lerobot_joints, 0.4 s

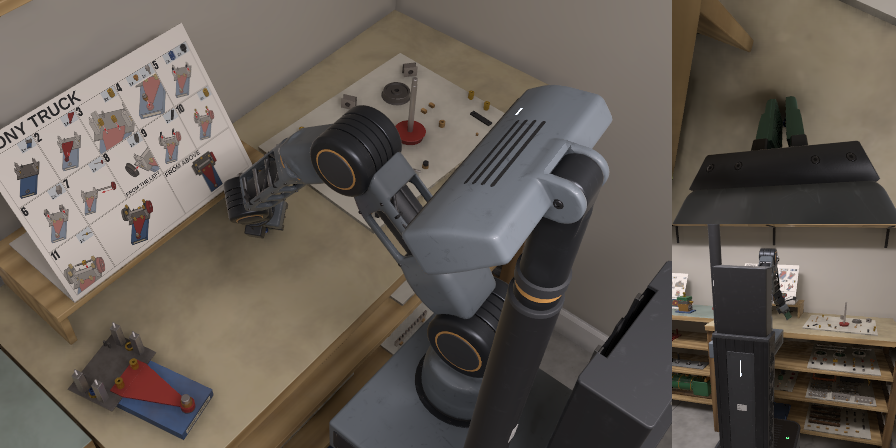R joints -4 40 104 -56 34 111, 565 -56 28, 27 -45 -85, -87 -50 -1, 9. Torso joints 505. Base. Camera -205 616 1186, 43 -49 -76, -75 -66 0
{"j1.pos": -3.6, "j2.pos": 39.6, "j3.pos": 104.0, "j4.pos": -56.3, "j5.pos": 34.3, "j6.pos": 111.0, "grip.pos": 10, "t1.pos": 505.1, "forward.pos": 0.0, "left.pos": 0.0, "turn_left.pos": 0.0}

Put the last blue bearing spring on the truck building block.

{"j1.pos": -3.8, "j2.pos": 38.1, "j3.pos": 104.2, "j4.pos": -54.7, "j5.pos": 35.1, "j6.pos": 109.2, "grip.pos": 8, "t1.pos": 505.2, "forward.pos": 0.0, "left.pos": 0.0, "turn_left.pos": 0.0}
